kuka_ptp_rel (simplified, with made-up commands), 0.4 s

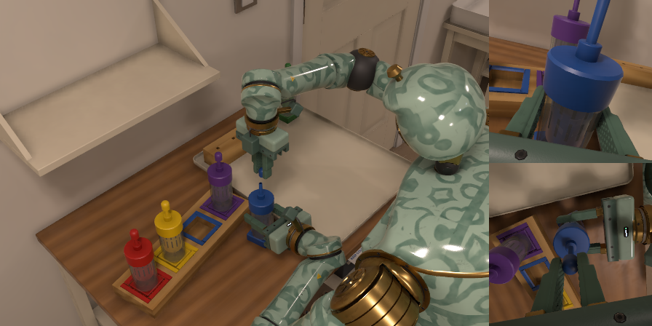R joints 107 11 -79 90 -130 129 132, 471 0 220, 0 0 -100, -99 13 0, 17. L joints 45 21 -82 121 -12 -98 -73, 481 4 84, 97 -17 -14, -18 -98 1, 54. Torso joints 265. Base. Camera -66 707 1017, 48 -58 -66, -79 -61 -4

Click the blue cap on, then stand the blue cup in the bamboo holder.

R: PTP_REL {A1 0.09, A2 -0.44, A3 -0.03, A4 -0.40, A5 0.01, A6 -0.01, A7 0.05}
R: GRIP(0.0)
L: GRIP(44.1)
